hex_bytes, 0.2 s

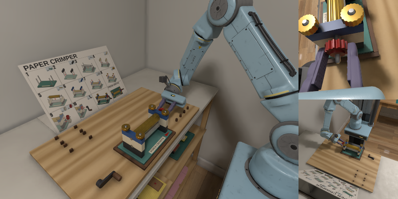R 53 379 544, -54 42 -73, -81 0 59, 32. Camera 1277, 1 52 85, 100 -2 0

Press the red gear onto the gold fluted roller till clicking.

81A7FF83F800800800FE4
